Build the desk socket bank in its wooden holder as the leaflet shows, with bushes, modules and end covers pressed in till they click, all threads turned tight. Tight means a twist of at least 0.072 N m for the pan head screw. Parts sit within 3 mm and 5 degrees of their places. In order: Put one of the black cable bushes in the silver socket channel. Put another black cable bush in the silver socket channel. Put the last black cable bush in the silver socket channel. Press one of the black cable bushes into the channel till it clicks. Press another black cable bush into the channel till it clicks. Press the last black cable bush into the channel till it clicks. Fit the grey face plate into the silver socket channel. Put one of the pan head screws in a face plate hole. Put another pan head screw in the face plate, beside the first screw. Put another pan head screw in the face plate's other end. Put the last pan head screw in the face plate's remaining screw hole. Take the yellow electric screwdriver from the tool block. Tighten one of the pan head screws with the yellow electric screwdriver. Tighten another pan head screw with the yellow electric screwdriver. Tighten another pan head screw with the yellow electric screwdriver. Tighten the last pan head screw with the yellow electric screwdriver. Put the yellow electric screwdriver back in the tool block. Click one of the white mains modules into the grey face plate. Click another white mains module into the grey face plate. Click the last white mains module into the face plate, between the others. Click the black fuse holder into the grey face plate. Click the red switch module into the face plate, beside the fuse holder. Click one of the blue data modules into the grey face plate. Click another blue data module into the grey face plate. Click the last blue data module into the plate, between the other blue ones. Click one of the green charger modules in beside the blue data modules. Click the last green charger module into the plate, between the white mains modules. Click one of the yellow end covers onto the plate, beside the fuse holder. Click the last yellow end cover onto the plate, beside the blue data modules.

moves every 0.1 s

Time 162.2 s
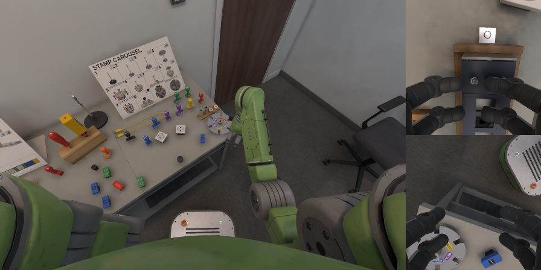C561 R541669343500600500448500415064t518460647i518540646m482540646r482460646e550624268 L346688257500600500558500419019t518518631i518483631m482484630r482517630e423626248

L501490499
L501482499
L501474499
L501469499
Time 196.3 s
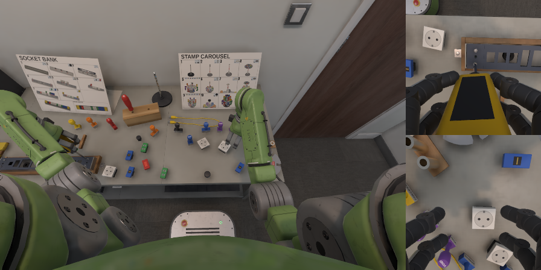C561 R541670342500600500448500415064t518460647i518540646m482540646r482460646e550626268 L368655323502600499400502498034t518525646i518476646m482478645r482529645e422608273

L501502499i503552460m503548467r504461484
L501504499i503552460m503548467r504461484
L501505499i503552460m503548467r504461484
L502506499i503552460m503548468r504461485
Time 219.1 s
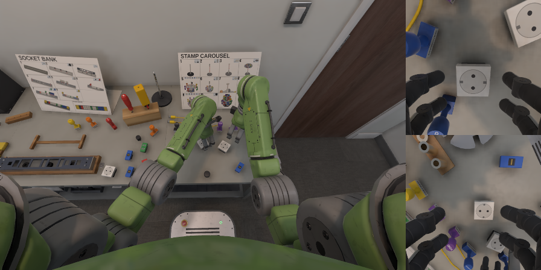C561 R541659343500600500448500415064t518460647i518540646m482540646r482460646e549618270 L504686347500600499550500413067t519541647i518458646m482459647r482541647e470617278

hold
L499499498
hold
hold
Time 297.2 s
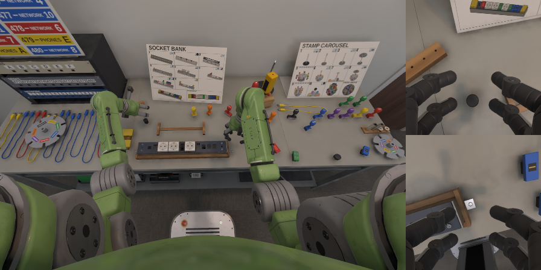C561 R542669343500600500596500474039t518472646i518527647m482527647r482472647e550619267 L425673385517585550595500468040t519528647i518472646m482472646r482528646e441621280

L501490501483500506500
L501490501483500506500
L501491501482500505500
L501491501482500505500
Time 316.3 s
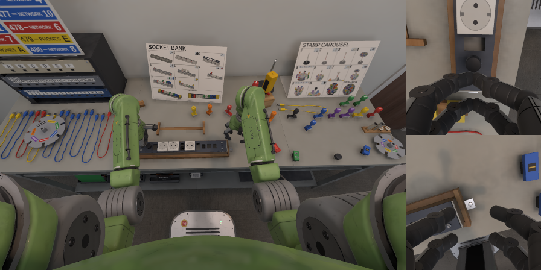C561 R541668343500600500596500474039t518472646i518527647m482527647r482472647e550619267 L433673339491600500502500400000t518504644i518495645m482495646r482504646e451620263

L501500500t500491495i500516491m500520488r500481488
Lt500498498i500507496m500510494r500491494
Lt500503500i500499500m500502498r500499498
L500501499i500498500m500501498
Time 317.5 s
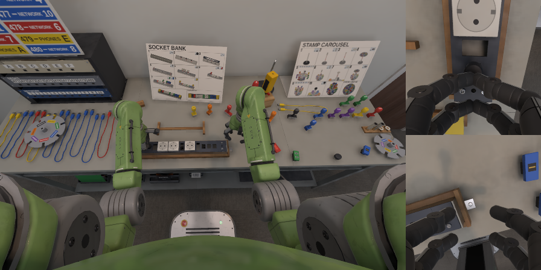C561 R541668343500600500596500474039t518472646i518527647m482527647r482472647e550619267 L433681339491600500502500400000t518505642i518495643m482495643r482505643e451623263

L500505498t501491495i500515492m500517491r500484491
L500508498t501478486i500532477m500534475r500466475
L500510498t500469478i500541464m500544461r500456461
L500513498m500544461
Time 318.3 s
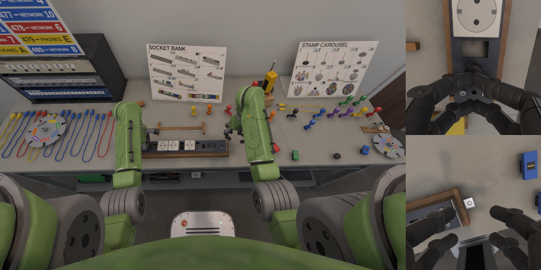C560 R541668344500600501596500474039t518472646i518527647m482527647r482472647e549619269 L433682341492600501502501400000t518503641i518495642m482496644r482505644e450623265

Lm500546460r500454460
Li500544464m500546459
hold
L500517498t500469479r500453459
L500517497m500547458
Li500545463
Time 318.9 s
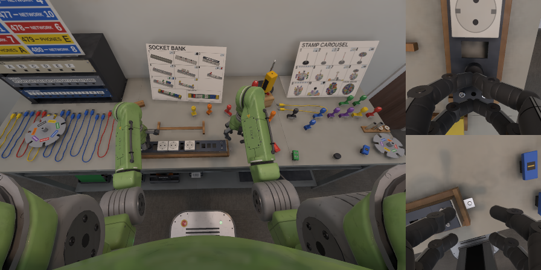C561 R541668343500600501596500474039t518472646i518527647m482527647r482472647e550619268 L433683340492600501501501400000t518503642i518495643m482496645r482504645e450624264

L500514496r500453458
Lt500469478
L500514496
hold
hold
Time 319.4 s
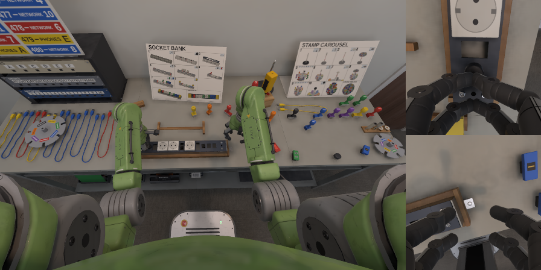C561 R541668343500600500596500474039t518472646i518527647m482527647r482472647e550619268 L433683340492600501502501400000t518503642i518494643m482496645r482505645e450624264

R514499501500504500500 L500504498t500473482i500541469m500543463r500457463
R529498501500509500500 L502492499t500492495i500519489m500521486r500479486
R542498500500513500500 L507478500499503502500t500516503i500489502m500488500r500511500
R547499499500514500500 L515466500500506501500t500525504i500477503m500476502r500523502
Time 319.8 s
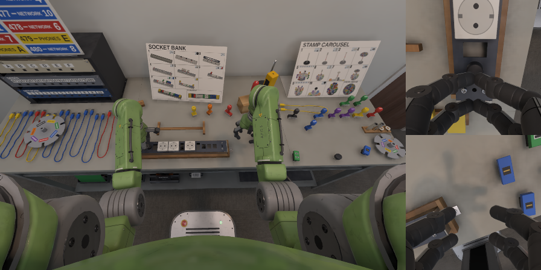C561 R555668343499600500592501461039t518472646i518527647m482527647r482472647e553618266 L435677339491600500499500400004t518511644i518492644m482492644r482508644e451622262

R543500497500512500500 L533470498499513500500m500477502
R534501497500510499500 L551480498498519500500i500485502r500516502e509494501
R519501498 L562489499498523499500e511497502
R507501500500502499500 L563493499498524498500e512498504
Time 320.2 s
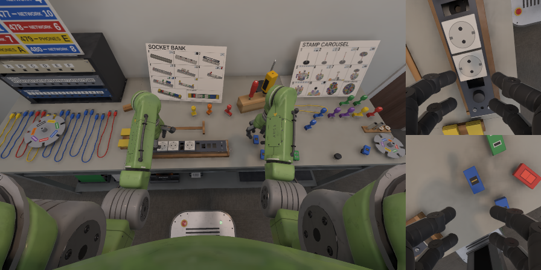C561 R566668343500600500587500451039t518472646i518527647m482527647r482472647e555619267 L455669339492600501472498404040t518528647i518472647m482472646r482528647e454619262

L563495499498524498500e513497507
L564497499498524498500e514497509
R499499499 L564499499498523497500e516497512
L565501498498523497500e518498514
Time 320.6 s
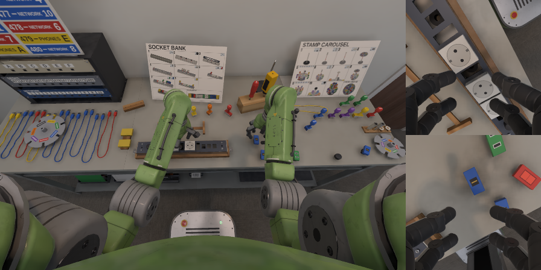C561 R566668343500600500587500450039t518472646i518527647m482527647r482472647e555618267 L482668338494600500442497419041t518529647i518472647m482471646r482529647e460618265

Re500500501 L565503498499524497500e520500515
L565504499499524497500
L563506499499523496500
L560506499499522496500
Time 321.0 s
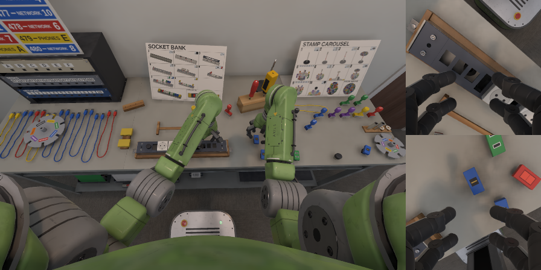C561 R566667343500600500587500450039t518472646i518527647m482527647r482472647e555618267 L508670338497600500418498442041t518529647i518472647m482471646r482529647e469616272

L551506499500519497500
L539505499500515497500
L522503499500509498500
hold
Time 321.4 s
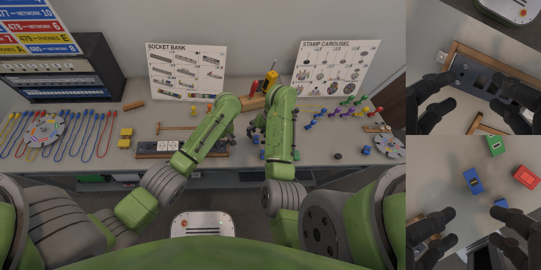C561 R566667343500600500587500450039t518472646i518527647m482527647r482472647e555618267 L522672338499600500409499458041t518529647i518472647m482471646r482529647e477616276

hold
hold
hold
hold
R498500499
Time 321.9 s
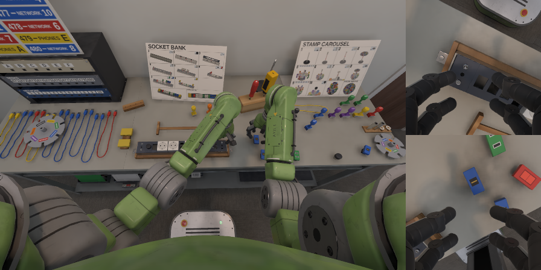C561 R566667343500600500587500450039t518472646i518527647m482527647r482472647e555618267 L522672338500600500409500458041t518529647i518472647m482471646r482529647e477616276

hold
L498499499
hold
hold
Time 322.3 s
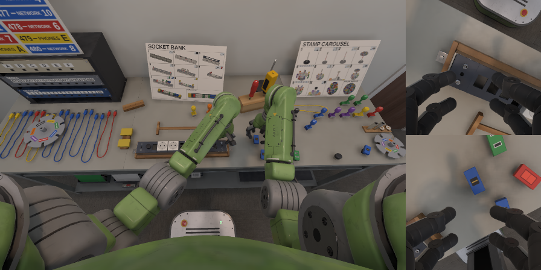C561 R565668343500600500587500450039t518472646i518527647m482527647r482472647e555618267 L522672338500600500409500458041t518529647i518472647m482471646r482529647e477616276

hold
B500495500
B500486500
L501500499 B501475500
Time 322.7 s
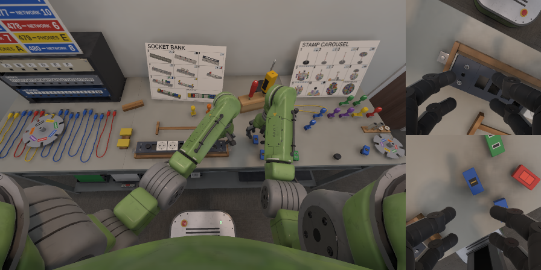C561 R566667343501600500587500450039t518472646i518527647m482527647r482472647e557618267 L523671338500600500409500458041t518529647i518472647m482471646r482529647e479616276

B501465500
R505501500 B501456500
B500449501
B501443501
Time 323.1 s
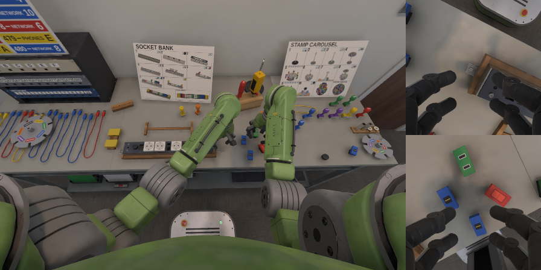C561 R566668343500600500587500450039t518472646i518527647m482527647r482472647e556618267 L522672338500600500409500458041t518529647i518472647m482471646r482529647e477616276

B501440501
B501439500
B500439500
B501441500
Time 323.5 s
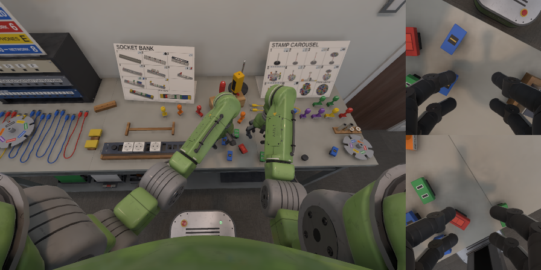C561 R565668343500600500587500450039t518472646i518527647m482527647r482472647e555618267 L522672338500600500409500458041t518529647i518472647m482471646r482529647e477616276

B501445501
B501451500
B500458500
B500467500
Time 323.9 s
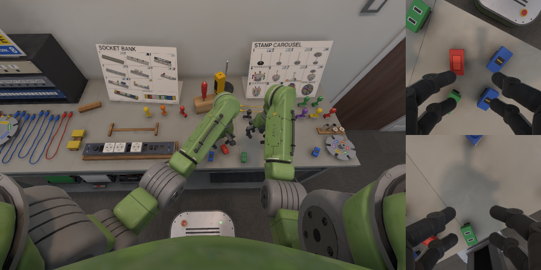C561 R564668343500600500587500450039t518472646i518527647m482527647r482472647e553618267 L521672338499600500409499458041t518529647i518472647m482471646r482529647e475616276

B500476500
B501487500
hold
hold
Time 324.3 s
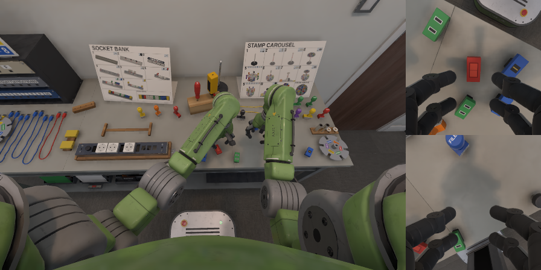C561 R564668343500600500587500450039t518472646i518527647m482527647r482472647e553618267 L521672338499600500409499458041t518529647i518472647m482471646r482529647e475616276

hold
L500499499
hold
hold
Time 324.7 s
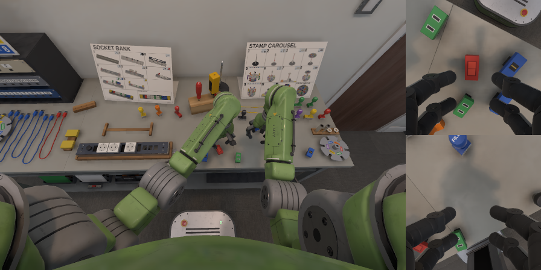C561 R566667343500600500587500450039t518472646i518527647m482527647r482472647e555618267 L522671338500600500409500458041t518529647i518472647m482471646r482529647e477616276

hold
hold
hold
L499513498
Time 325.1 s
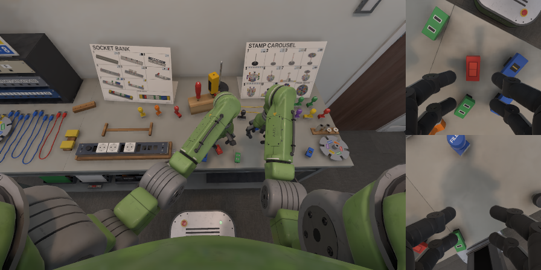C561 R565668343500600500587500450039t518472646i518527647m482527647r482472647e555618267 L522672338500600500409500458041t518529647i518472647m482471646r482529647e477616276

L500527498
L500533498
L500528499501500499500
L499517499
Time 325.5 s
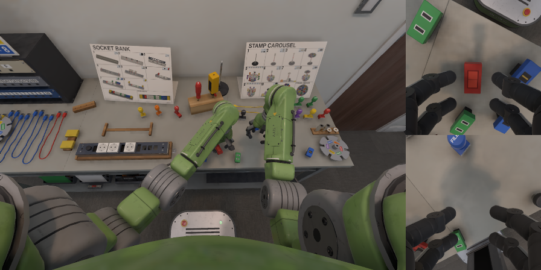C561 R565668343500600500587500450039t518472646i518527647m482527647r482472647e555618267 L522683338500600500409499458041t518529647i518472647m482471646r482529647e477620276

hold
hold
hold
L500499499
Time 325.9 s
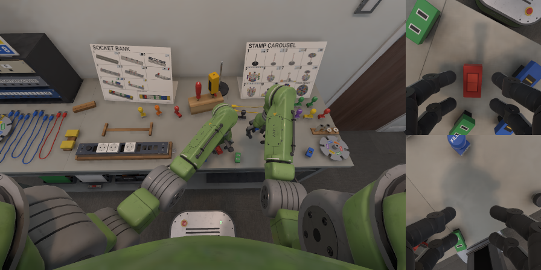C561 R566667343500600500587500450039t518472646i518527647m482527647r482472647e555618267 L522685338500600500409500458041t518529647i518472647m482471646r482529647e476621275

hold
L500499499
L500499499
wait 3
L500506499
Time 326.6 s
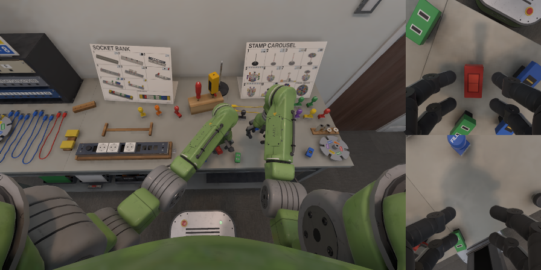C561 R565668343500600500587500450039t518472646i518527647m482527647r482472647e555618267 L522685338500600500409500458041t518529647i518472647m482471646r482529647e476621275

L500512499
L499514498
L499512499
L499508499
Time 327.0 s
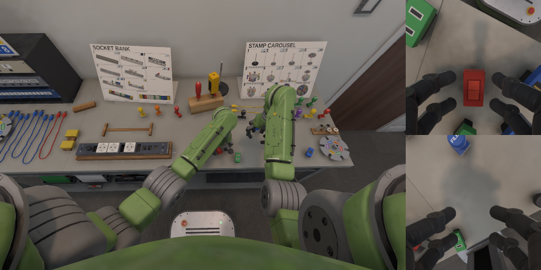C561 R565668343500600500587500450039t518472646i518527647m482527647r482472647e555618267 L523690338500600500409500458041t518529647i518472647m482471646r482529647e477622275

L499502499500500500500
hold
hold
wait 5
Lt500494500i500505500m500505500r500494500
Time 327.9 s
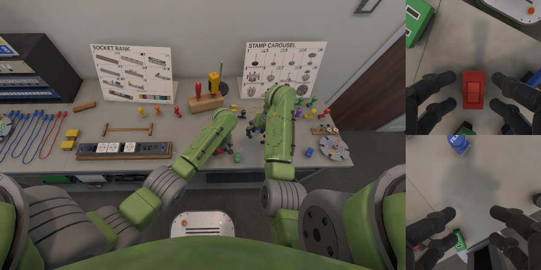C561 R565668343500600500587500450039t518472646i518527647m482527647r482472647e555618267 L523691338500600500409500458041t518528647i518472647m482472646r482529647e477622276

hold
Lt500494500i500505500m500505500r500494500
Lt500495500i500505500m500505500r500494500
Li500504500m500505500
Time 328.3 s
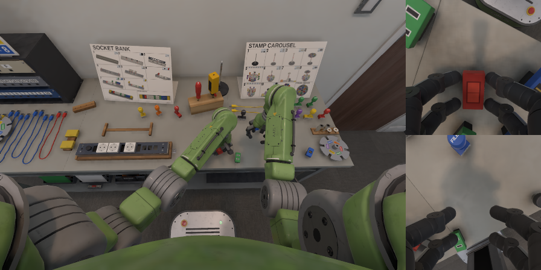C561 R565668343500600500587500450039t518472646i518527647m482527647r482472647e555618267 L523691338500600500409500458026t518520647i518478647m482478646r482521647e477622276

Lt500490497i500513496m500513496r500486495
Lt500499500i500502500m500502500r500499500
L499500500
Lt501501500
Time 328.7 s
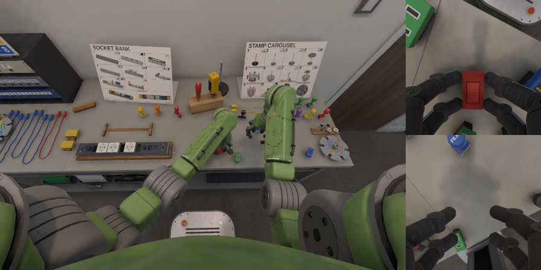C561 R565668343500600500587500450039t518472646i518527647m482527647r482472647e555618267 L523691338500600500409500458024t518520647i518479647m482480647r482520647e477622276

Li500502500
Lm500502500r500499499
hold
L499489498m500502500
L499471498t500499500i500502500m500502500
L496454499500498500500i500503499
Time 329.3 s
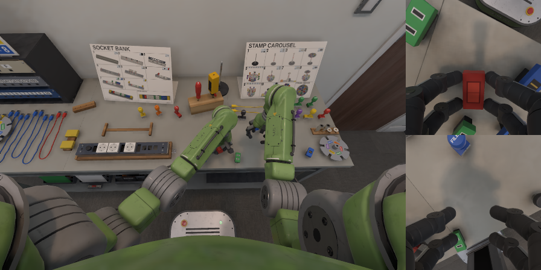C561 R565668343500600500587500450039t518472646i518527647m482527647r482472647e555618267 L522686337500600500409500458024t519520647i518480647m482480647r482520647e476621275

L488444499500493500500t500498499
L472448499500484500500r500498499
L452465499499474500500m500502499r500497499
L437483499499468500500t499498500
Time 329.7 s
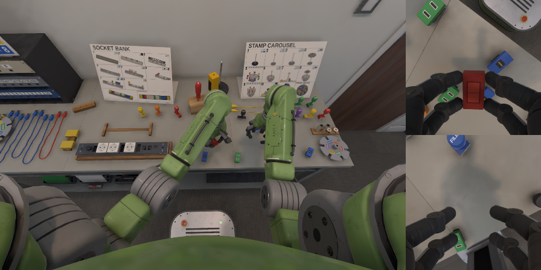C561 R565668343500600500587500450039t518472646i518527647m482527647r482472647e555618267 L512667338501600501420501440024t519520646i518480647m482480647r482520646e470614272

L431491499499466500500r500497500
L430493499499465501500e475499485
L431494499499465501500e479501487
L431496499499465501500
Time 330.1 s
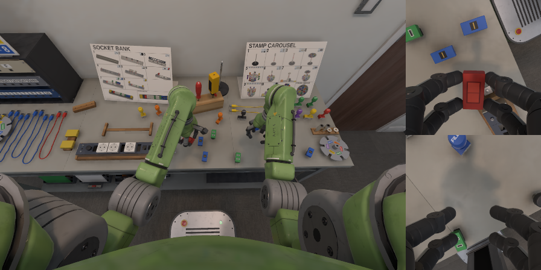C561 R566667343500600500587500450039t518472646i518527647m482527647r482472647e555618267 L484663338501600500458501409024t518520647i518480647m482480647r482520647e460614265

L431497499499464501500t500497499i500503499r500497499e484500491
L430497499500464501500m500503499e486501494
L430498499500465501500e487500497
L431499499500465501500t501497499r500497499e487499501
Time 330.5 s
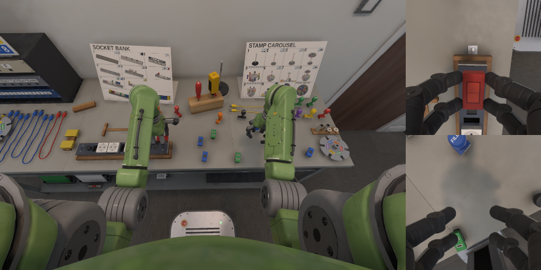C561 R566667343500600500587500450039t518472646i518527647m482527647r482472647e555618267 L455662338501600500507500400023t518519647i518480647m482480647r482520647e454614262

L431500499500465501500e487499504
L431501498500465501500
L431501498500465501500
L431502498500464501500
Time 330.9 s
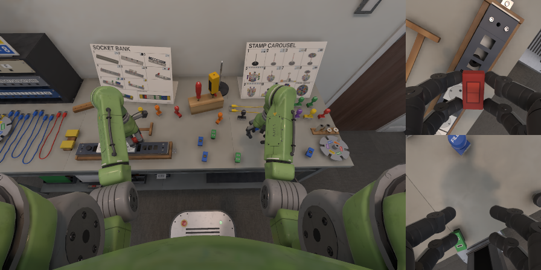C561 R566667343500600500587500450039t518472646i518527647m482527647r482472647e555618267 L427663337501600500554499416023t519519647i518480647m482480647r482520647e448613264

L431503498500465501500
L431504498500465502500i500504498
L431505498500465502500r500496499
L431508498500465501500
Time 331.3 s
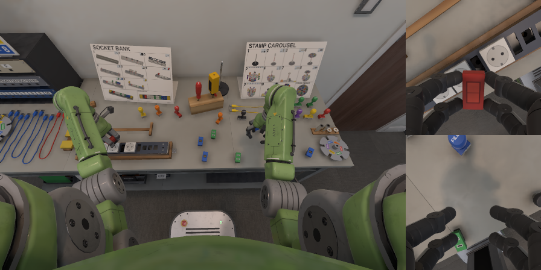C561 R566667343500600500587500450039t518472646i518527647m482527647r482472647e555618267 L399665337501600499588499452023t519519647i518480646m482480647r482520647e438610271

L433512498500465501500t499498499i500504499m500504499
L442516498501468502500
L457521498501474502500
L474519498501482502500
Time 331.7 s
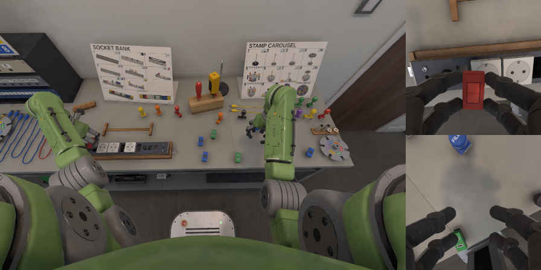C561 R566667343500600500587500450039t518472646i518527647m482527647r482472647e556618267 L376672337502600499600498494023t518520646i518481646m482480647r482519647e425608278

L489510498
hold
Lt500497500
L501498500
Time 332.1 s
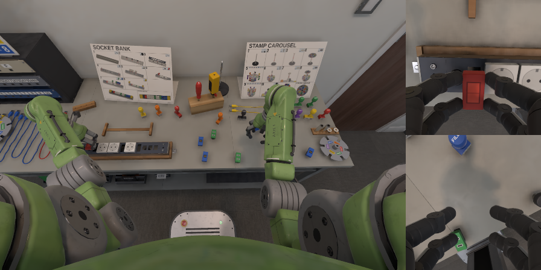C561 R566667343500600500587500450039t518472646i518527647m482527647r482472647e555618267 L373675336500600500600500502023t518520647i518481646m482480647r482519647e424609278

Li500504500
Lt501497499
hold
hold
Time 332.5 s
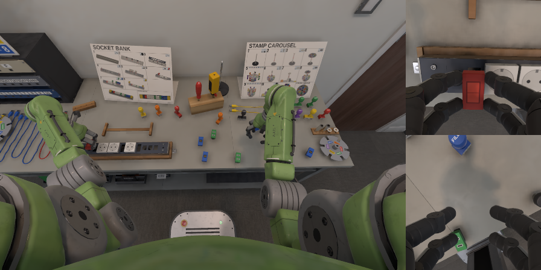C561 R566667343500600500587500450039t518472646i518527647m482527647r482472647e556618267 L373675337500600500600500502023t519519647i518480647m482480647r482519647e424609278

L500506499i500505499
L500512499
L500510499i500505498
L500503500
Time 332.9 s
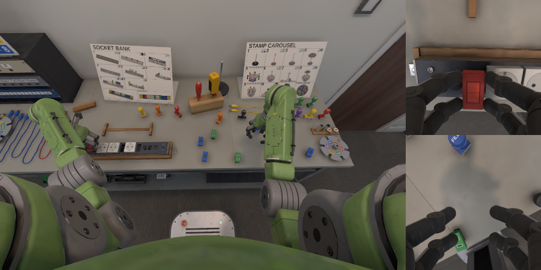C561 R566667343500600500587500450039t518472646i518527647m482527647r482472647e555618267 L373678337500600500600500502023t519519647i518481647m482481647r482519647e423610279

L501500499
hold
hold
L502500499t499497498
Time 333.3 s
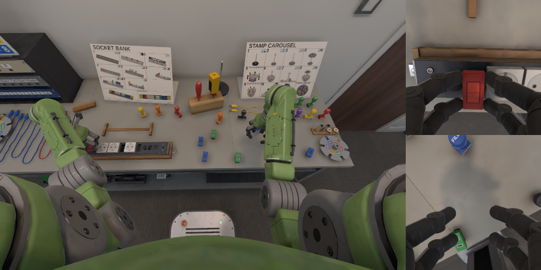C561 R566667343500600500587500450039t518472646i518527647m482527647r482472647e555618267 L373678337500600500600500502023t519519647i518481647m482481647r482519647e424611279

L502501499
L502504499m500505499
L501507499t500497499
L501505499r500495498
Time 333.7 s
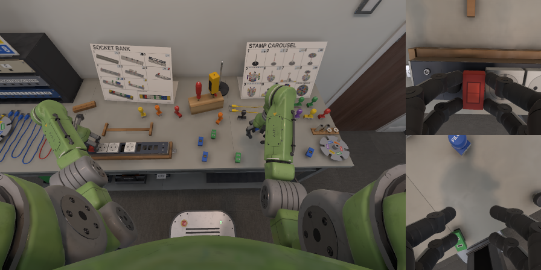C561 R566667343500600500587500450039t518472646i518527647m482527647r482472647e555618267 L373681337500600500600500502023t518520646i518481647m482481647r482519647e424611278

hold
hold
hold
Lt500497500
L502500499r500496499
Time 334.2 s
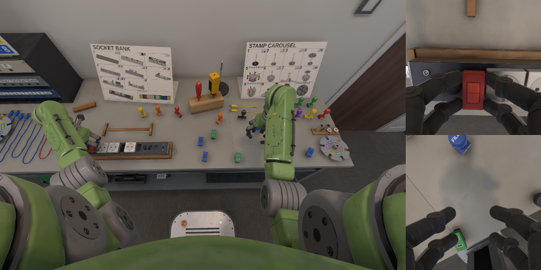C561 R566667343500600500587500450039t518472646i518527647m482527647r482472647e556618267 L373681337500600500600500502023t518519646i518481647m482481647r482519646e424612279

hold
L502500499t501497499
hold
hold
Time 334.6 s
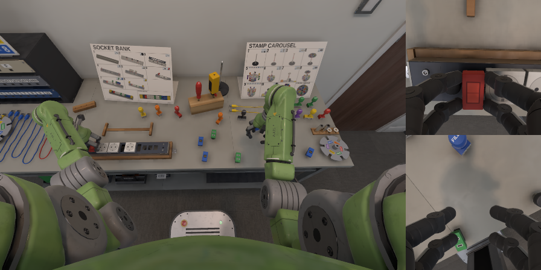C561 R566667343500600500587500450039t518472646i518527647m482527647r482472647e556618267 L373681337500600500600500502023t519519646i518480647m482481647r482519646e424612278

Lt500503500i500499499m500498499r500502500
Lt500505500i500498499m500497499r500503500
Lt500505500i500497499m500497499r500504500
Lt500504500i500497500m500497500r500504500
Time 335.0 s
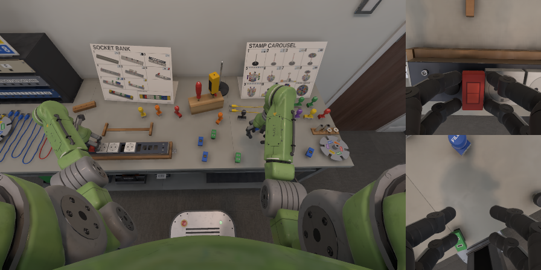C561 R566667343500600500587500450039t518472646i518527647m482527647r482472647e555618267 L374681337500600500600500502029t519523646i518478646m482478646r482521646e424612278

Lt500504500i500497500m500497500r500505500
Li500498501m500498501
Li500498501r500504501
Lt499502501
Lt499497499i500506498m500506498r500496499
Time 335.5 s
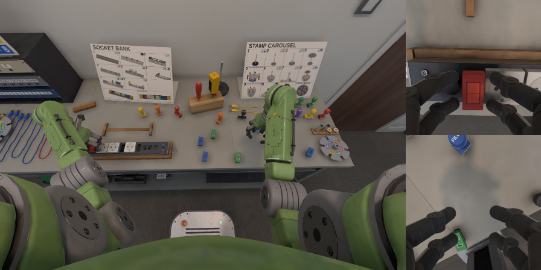C561 R566667343500600500587500450039t518472646i518527647m482527647r482472647e556618267 L373681337500600500600500502035t518526646i518475647m482475647r482525646e424612278

Lt500490498i500514496m500514496r500487497
L501495499t500486495i500520493m500520493r500480493
L500488499t500503502i500494502m500494502r500505502
L501486499t500506502i500491502m500492502r500507502
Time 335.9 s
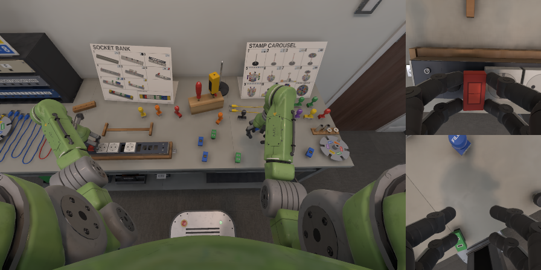C561 R566667343500600500587500450039t518472646i518527647m482527647r482472647e556618267 L373678337500600500600500502026t518522646i518480645m482480646r482521646e424611278

L501492499t500506502i500490502m500491502r500508502
L501497499t500502500i500496501m500496501r500503501
Lm500499500
Li500501500m500501500r500499500
L500495500499503500500t500505500i500496500m500495500r500505500
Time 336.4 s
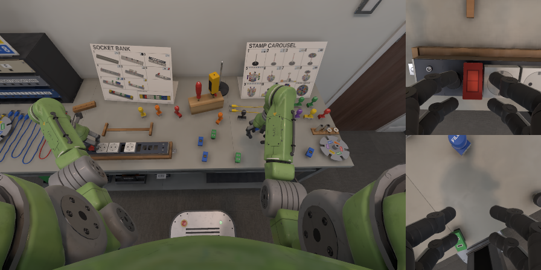C561 R566667343500600500587500450039t518472646i518527647m482527647r482472647e556618267 L374677336500600500600500501036t518526647i518474647m482474647r482526647e424610278

L501489500498509500500t500511500i500490500m500490500r500511500
L500486501496518500500t500513500i500487500m500487500r500513500
Re500499501 L499489501494526499500e494497511
L498492502493532498500
